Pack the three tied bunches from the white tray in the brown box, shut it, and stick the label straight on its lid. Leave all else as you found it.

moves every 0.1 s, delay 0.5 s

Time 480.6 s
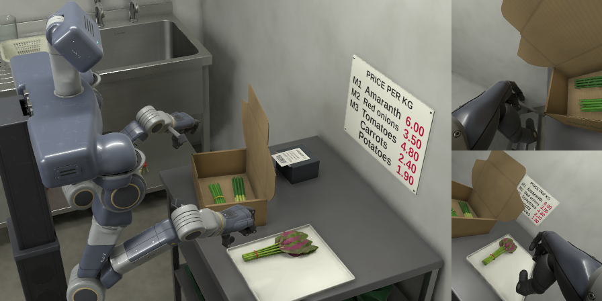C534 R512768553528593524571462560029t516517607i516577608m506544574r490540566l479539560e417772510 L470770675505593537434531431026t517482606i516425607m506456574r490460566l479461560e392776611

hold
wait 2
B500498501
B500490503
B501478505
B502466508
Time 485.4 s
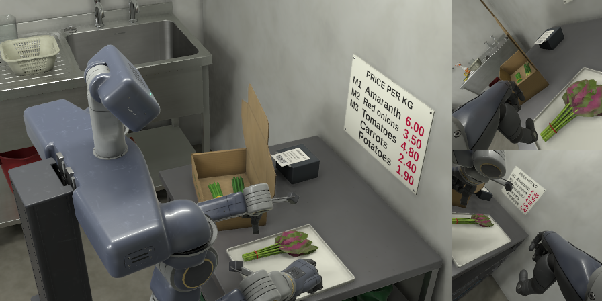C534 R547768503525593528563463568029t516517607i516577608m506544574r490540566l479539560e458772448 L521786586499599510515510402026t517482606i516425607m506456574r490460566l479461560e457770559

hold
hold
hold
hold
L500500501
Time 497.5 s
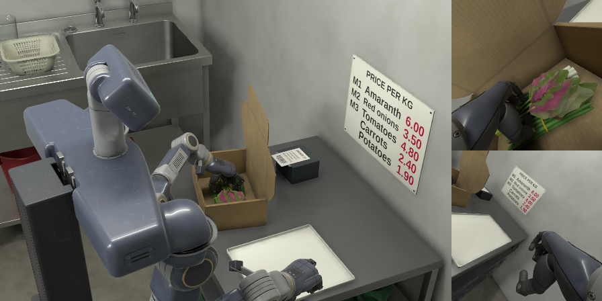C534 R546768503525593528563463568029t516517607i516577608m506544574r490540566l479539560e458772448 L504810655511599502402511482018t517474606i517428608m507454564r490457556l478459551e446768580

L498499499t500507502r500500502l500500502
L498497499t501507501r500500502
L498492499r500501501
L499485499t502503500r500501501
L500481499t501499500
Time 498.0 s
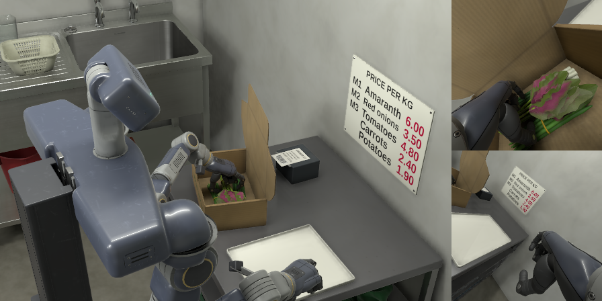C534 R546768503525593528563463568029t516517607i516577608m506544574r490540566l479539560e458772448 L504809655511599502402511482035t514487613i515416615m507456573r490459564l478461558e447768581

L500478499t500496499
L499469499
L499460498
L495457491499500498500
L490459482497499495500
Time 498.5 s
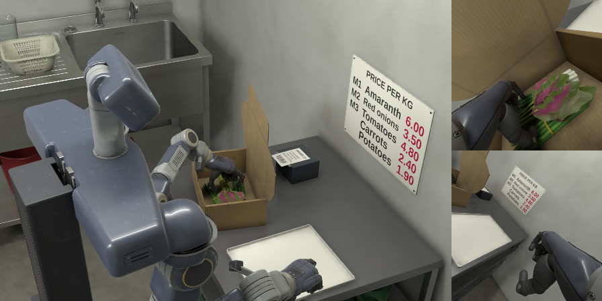C534 R546768503525593528563463568029t516517607i516577608m506544574r490540566l479539560e458772448 L503805655511599502402511482043t515494615i515416615m507456574r490460566l478461560e447768581

L484466472495498492500
L480475466494498490500
L482483468494498491500
L486489475495498493500
L492494486497499496500
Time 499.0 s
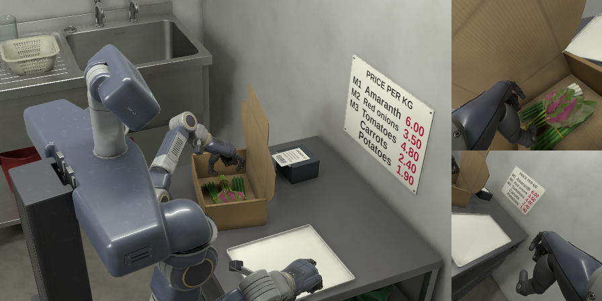C534 R546768503525593528563463568029t516517607i516577608m506544574r490540566l479539560e458772448 L503788653512599502402512481039t515490614i515416615m507456574r490460566l478461560e448767583

hold
hold
hold
hold
B500504499
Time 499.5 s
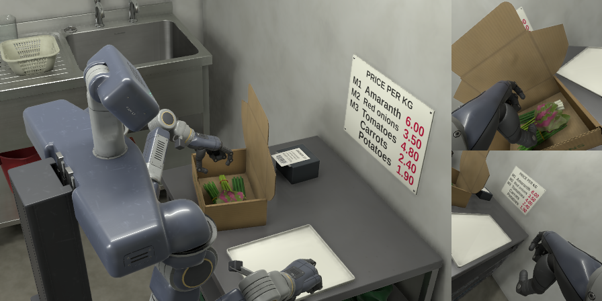C534 R546768503525593528563463568029t516517607i516577608m506544574r490540566l479539560e458772448 L495774638527596494406525476039t515490614i515416615m507456574r490460566l478461560e443771574

B499511498
B499519497
L497501502 B499526496
B498533495
B498540494
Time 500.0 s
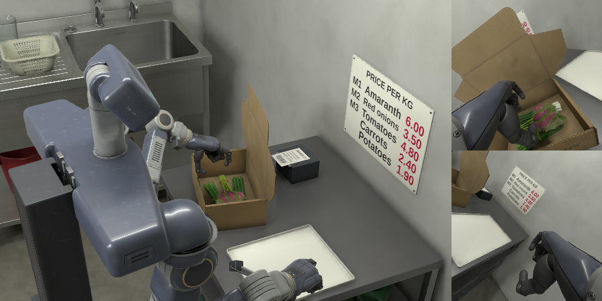C534 R546768503525593528563463568029t516517607i516577608m506544574r490540566l479539560e458772448 L494774637528596493406526476039t515490614i515416615m507456574r490460566l478461560e443772573

B498546492
B497551491
B497555491
B497559491
B497562490
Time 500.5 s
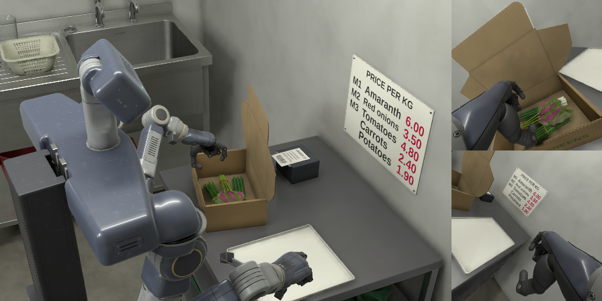C534 R541768511525593528564463567029t516517607i516577608m506544574r490540566l479539560e451772457 L490774645528596493406526477039t515490614i515416615m507456574r490460566l478461560e437772583

B497564490
B497565490
B497565489
B497564489
B497563490
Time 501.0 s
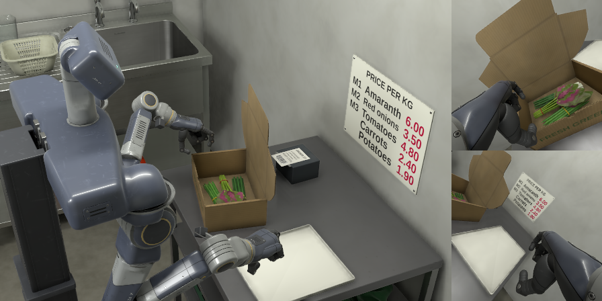C534 R525768532526593527566463565029t516517607i516577608m506544574r490540566l479539560e434772481 L479774668528596492405526480039t515490614i515416615m507456574r490460566l478461560e425772607

B497560491
B497557491
B497553491
B498548492
B498542493
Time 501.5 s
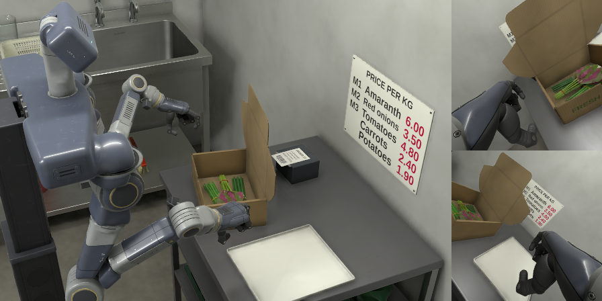C534 R507768559527593525568463563029t516517607i516577608m506544574r490540566l479539560e414772512 L467774697527596490405526484039t515490614i515416615m507456574r490460566l478461560e410772638

B498535494
B498529495
B499522497
B500514498
B500506499
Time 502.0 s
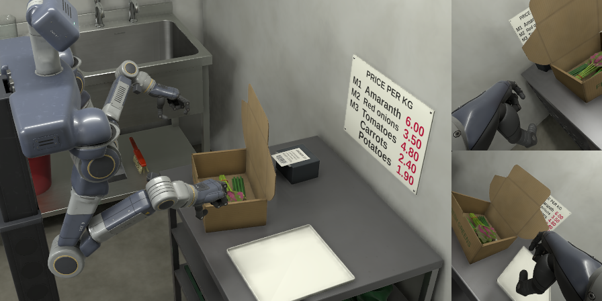C534 R493768583528593524570463560029t516517607i516577608m506544574r490540566l479539560e398772539 L457774722527596489404526487039t515490614i515416615m507456574r490460566l478461560e398772665

L501499498500500500500
hold
hold
hold
hold
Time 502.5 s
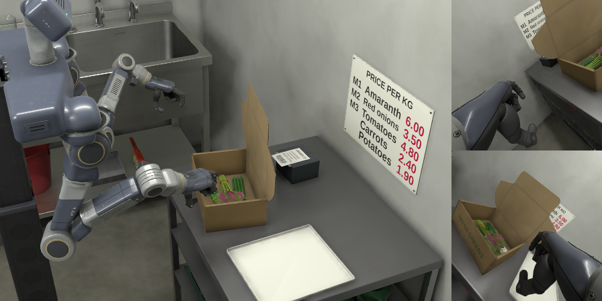C534 R486768595529593524571463559029t516517607i516577608m506544574r490540566l479539560e391772552 L453774734527596489404526489039t515490614i515416615m507456574r490460566l478461560e393772678

hold
L499499499
hold
hold
hold
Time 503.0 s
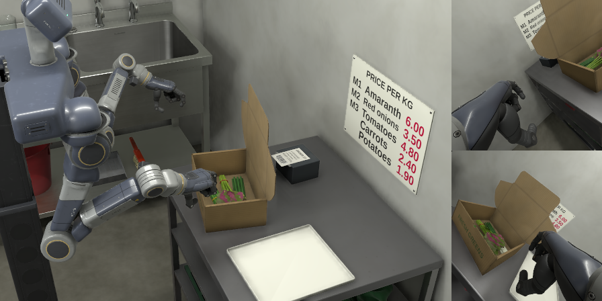C534 R486768594529593524572463559029t516517607i516577608m506544574r490540566l479539560e391772552 L453774734527596489404526489039t515490614i515416615m507456574r490460566l478461560e393772678

Rt501499502i500502503m500500502
Rt502494510i501509512m499502516
Rt502485516i502519517m498518538
Rt499476514i505526512m499549547
Rt497478507i506517505m501558534
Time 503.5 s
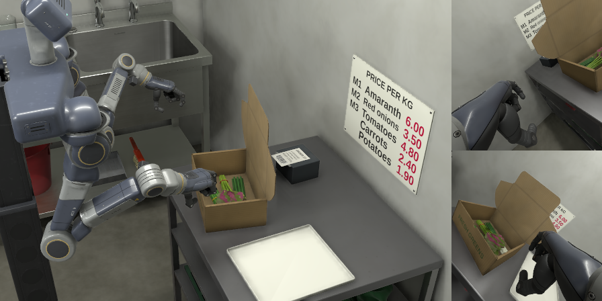C534 R486768594529593524572463559029t516517607i516577608m506544574r490540566l479539560e391772552 L453774734527596489404526489039t515490614i515416615m507456574r490460566l478461560e393772678

Rt499487501i506507500m502541513
Rt499495500i503501500m501522501
Rt500498499
hold
Li500500501
Lt501503504i501495505m499500508
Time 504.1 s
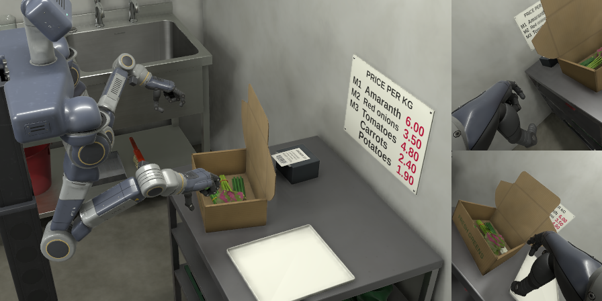C534 R486768594529593524572463559086t516494624i520605624m505585625r490540566l479539560e391772552 L453774734527596489404526489039t515490614i515416615m507456574r490460566l478461560e393772678

Lt501510509i503487510m498490530
Lt498517509i504482508m499462547
Lt496517505i507485504m500441541
Lt500512501m501454522
Li504497500m502473503
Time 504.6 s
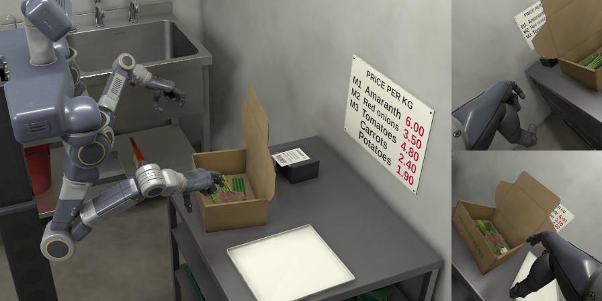C534 R486768594529593524572463559096t516488623i523606624m506606626r490540566l479539560e391772552 L453774734527596489404526489039t515490614i515416615m507456574r490460566l478461560e393772678

Lt502503500m501488499
hold
hold
R504495509501503498500t499513502i500493501m500493500 Lt500489501i500506501m500508500
R509490521502507496500t499518502i500488501m500488500 Lt500486502i500512501m500512500
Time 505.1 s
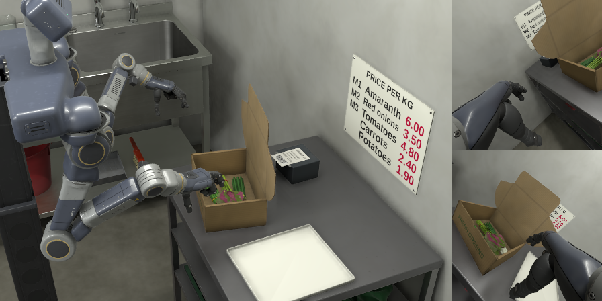C534 R486768594529593524572463559096t516488623i523606624m506606626r490540566l479539560e391772552 L453774734527596489404526489094t513509623i522395624m505405626r490460566l478461560e393772678

R513485531502510495500t500517501i501487500 Lt500486501i500512501m500512500
R516482537503512493500t500512500i501489500m500489500 L500500498i500511500m500512500
R517480540504512492500t500512500i500488500m500489500 L503501489499499500500t500496500i500511500m500512500
R517480541504513492500i500487500m500489499 L507502477497499499500i500511500m500512500
R518480540503514492500t500507500i500489500m500488500 L511503465496499498500t500499498i500511500m500512500
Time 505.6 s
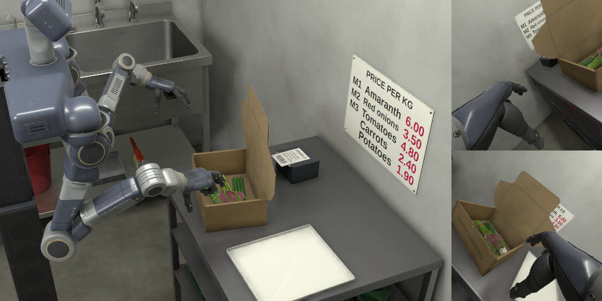C534 R487767596530592524572462557096t515490623i523604625m506605626r490540566l479539560e392772552 L453774734527596489404526489096t515511623i523396625m506395625r490460566l478461560e393772678

R518479539503513492500i500495500m500495500 L514504458495498498500t500492499i500511500m500512500
R518478538504513492500i500498500m500495500 L515504454494498499500t500489500i500512500m500512500
R518476537504512491500i500498500m500499500 L515504454494498499500t500489500i500506500m500505500
R518469531504510491500t500505499i500496499m500496499r500500498l500500498 L515505454494497498500t500489500i500506500m500505500
R517463523503507491500t500501500i500499500m500499500r500500499l501500500 L515505455494497498500t500489500
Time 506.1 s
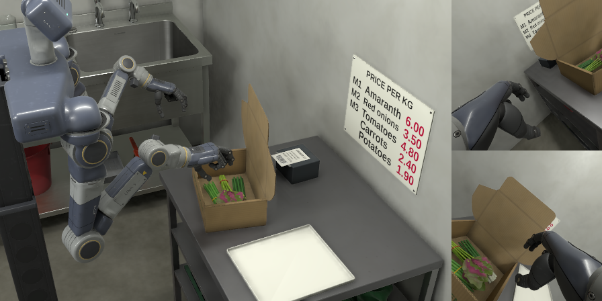C534 R497758617546586521577450539056t515513625i524583625m506586626r490540566l479539560e408776555 L455775729528595487404526487065t515496625i523416626m506416625r490460566l478461560e392773675

R515458513503504490500t500499500i500501500m501498500r500501500 L515505454494498498500t500499500
R515456506503502490500r500500501l500500501 L515505454494498498500t500496499i500505499m500504499r500500498l501500498
R521461503502501491500 L515505454494498498500t500499500i500501500m500501500r499500500l501500500
R528470503501500493500 L515504456495498498500t500494499i500502499m500502499r500500499l500500499
R530484504 L512504463496498499500t500498500i500498500m500499500r500500501l500500501
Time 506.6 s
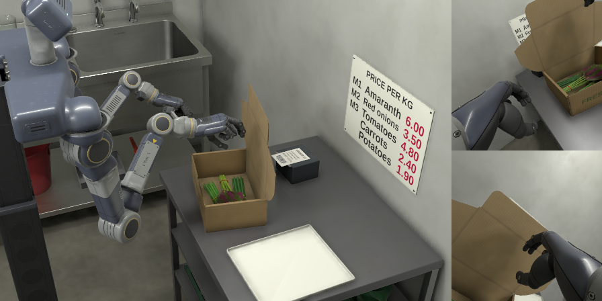C534 R508744637563577514575436517045t515517624i524576625m506579625r490540566l479539559e429774573 L463778705531593478406527480039t515484625i523429626m506429625r490460566l478461560e381776661

R526496504 L509503472496498499500t500498500i500500499m500501500
R514500502 L505501485t500495500i500502500m500502500r500499499l500500499
L500500495t500499500i501500500m500500501r500499500l501500500
Li500499500m500498500r500500501
Li500498500r500500501l500500501
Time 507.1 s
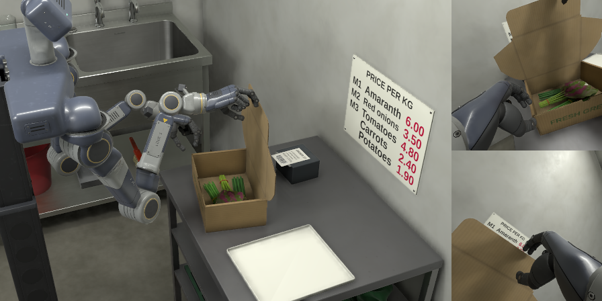C534 R520723643575565514564424512045t515517624i524577625m507577625r490540566l478539559e442768585 L472780680535589470408527473028t515477624i523434625m506433625r490460565l479461559e370776655

R499500499
hold
R500500499 L500500500
R500500498 L500500501
hold
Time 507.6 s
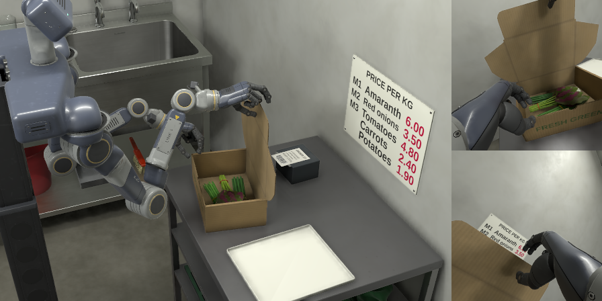C534 R527722644575565514564424512045t515517624i524577625m507577625r490540566l478539560e445766587 L475781672536587467408527471025t515474624i524434625m506434625r490459566l479461559e367776654

hold
hold
R500504500t500503500i500499500m500499500 L498506499
R501509500t501508499i500497500m499496499r500500498l501500499 L498514500500501500500
R501512500t500502500i500499500m500499500r499500500l501500500 L498517500
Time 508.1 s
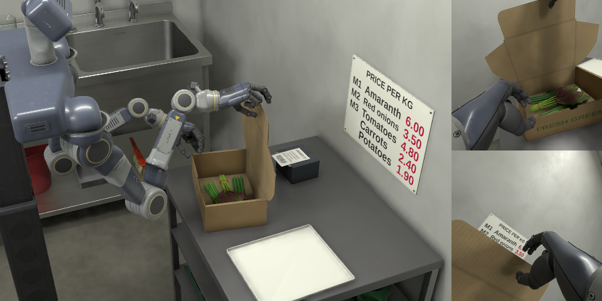C534 R528722644575565514564424512045t515517624i524577625m507577625r490540566l478539560e445766586 L475781672536587467408527471027t515474624i523433625m506432625r490459566l478461560e367776655

R500512500t500508499i499496500m500496499r500500499l500500499 L499518500
R500511500t499501500i500497500m500498500r500500501l500500501 L499517500
R500510499t500503500i500498500 L499514500t500497500i500502500m500504500
Rt501510498i500495499m500495499r500501498l500500499 L499508499t500496500i500503500
R499500499t500502500i500496500m500496500r500501500l501500500 Lm500504500
R499497499t500502501m500496501r500500501 Lt500497500i500503500m500504500
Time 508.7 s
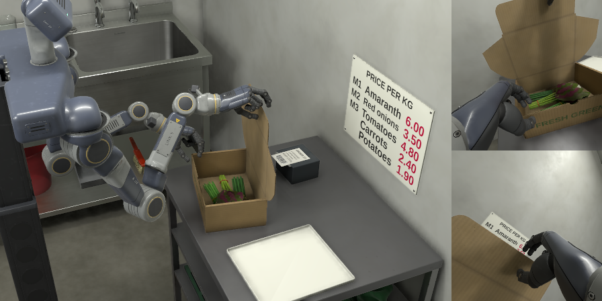C534 R528725644575565514563424512038t516522624i524575625m506574625r490540565l479539559e443767585 L474786673535587467408527471027t515474624i523433625m506432625r490459566l478461560e365775654

R498496499t499499501i500497500m500497501l500500501 Lt500497500i500503500m500504500
R496497499t500501501i500496501m500496501 Li500503500m500504500
R492497498t500504500i500492500m500495500 Lt500497500i500503500m500505500
R489498497i500496500m500495500 Lt500497500i500503500m500504500
R488499497500501500500t500504500i500494500m500494500 Lt500497500i500503500m500505500
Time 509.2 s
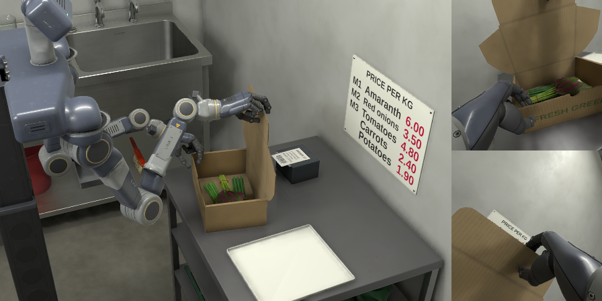C534 R529729644575565514563424512025t516529623i523569625m506569624r490541565l479539559e442768583 L474793673536587467408527471021t515471624i523435625m506436625r490459566l478461560e363775653

R487500497500501499500t500504500i500500499m500495500 Lt500497500i500503500m500505500
R487500497501500497500t500504500m500495500 Lt500497500i500503500m500505500
R487502497501500495500t500504500i500501500m500494500 Lt500497500i500504500m500505500
R486504497501500492500t500504500i500501501m500495500 Lt499497501m500500499
R486507496502500487500t500504500i500501501 Lt499497500i500504500m500499499
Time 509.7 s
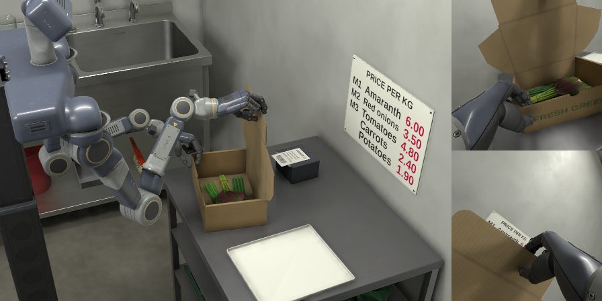C534 R526728643575564514563424512018t515530624i524563625m506563625r490540567l478539560e441769583 L474793673536587467408527471011t515467624i523439625m506442625r490459566l478461560e363775653

R486510496503500483500t500508497i499495498m500496497r500500499l501500499 Lt500501500i500504500
R486514497504501482500t501516493i498489496m499491494r500500497l501500497 Li500504500
R487517497504501483500t502522490i498485495m499486492 Lt500494498i499502499m500503499
R490521497503500483500r500500497 Lt501483495i498505497m499507497r500500497l501500498
R493525498502500482500t502518493r500500497l501500497 Lt502475490i497509495m499511494
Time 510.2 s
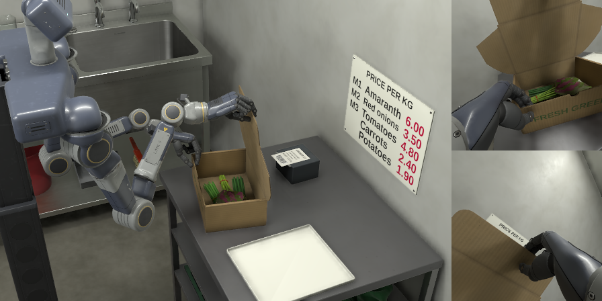C534 R519729642580558514557419510010t515535625i524564626m506556626r490540567l478539560e435772579 L474792673536587467408527471003t515463624i524444625m506447626r490459566l478461560e363775653

R496527499502500482500t502515494m497486493r500500497 Lt503476490i498511495m499512494r500500497l501500497
R499528500503500482500t502512495i499492497m497484491r500500497 Li498512495r500500497l501500497
R502529500503500483500t501510496m497482491r500500497l500500498
R504528501502499485500l500500498 Lr500500497l500500498
R505525502502499488500i498494498r500501497 Li497511495r500500497l500500498
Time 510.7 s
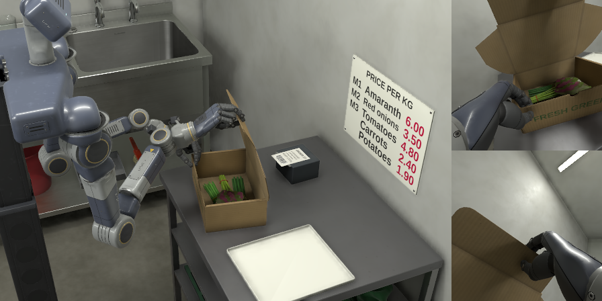C534 R512733641594528517528404504002t516542622i524562624m508556625r490540564l479539557e423776566 L474793673536587467408527471000t515461624i523446625m506446625r490459566l479461559e364775653

R507521500502500491500t503513494m501484491l500501498
R508517499t505515493i499496499m502485492 Lr500499497l500499498
R508514498t504512495i500498499m503487493
R503507498t501505499i500499500m503494498l500500501
R499500498499500504500t499500500i500500499m501499500r500500501l500499501 Lm498512493r499499498l500499498
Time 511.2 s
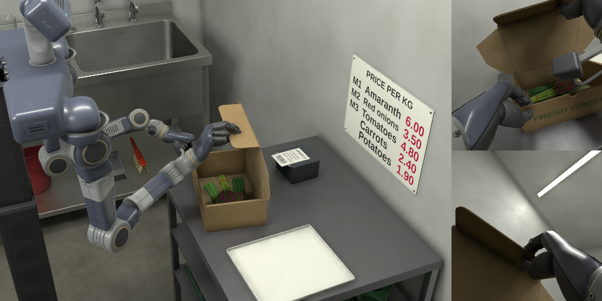C534 R510745641598495518495400499000t515544622i523557623m505556625r490540559l479539553e422776564 L474793673535587467408527471000t515459624i524447625m507447625r490460561l479461555e364775653

R497490498499500508500t498498500i500501500m499500500
R498482498499501511500t499496500i500502500m499501499
R502476498498501512500t499495500i500503500m499503499
R505474499498500512500t500484501i500515501m500513499r500500502l501500502 Lt502483493i499508497m499509495r500499500l500499500
R508477500498500511500t501480501i501523501m502517498r500498503l501500505 Lt501494498i500503499m500503499l500499500
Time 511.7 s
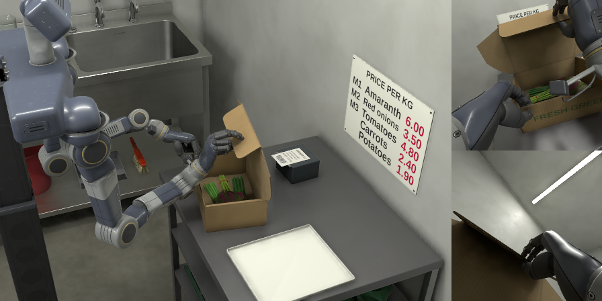C534 R512750641597485517485401497001t515542623i523557623m503558626r490541557l479540552e426775567 L474793673535587467408527472000t515459624i523447625m507447625r491459557l479460553e364775653

R508481501499500509500t502482501m502515499r500499506 Lt500501500i500499500m500499500r500501500l500501500
R496484499503499507500i500507500m503507500l500500503 Lt500502500i500498500m500498500r500501500l500501500
R482485495507498507500i500497500m503502501l500500502 L499498499t500503500i500497500m500497500
R476488487510499509500l500500502 L499488499498498499500t500504500i499496500m500496500
R477492481512499510500r499501501 L500476501496497498500t500512500i500488500m500488500r500502502l500500503
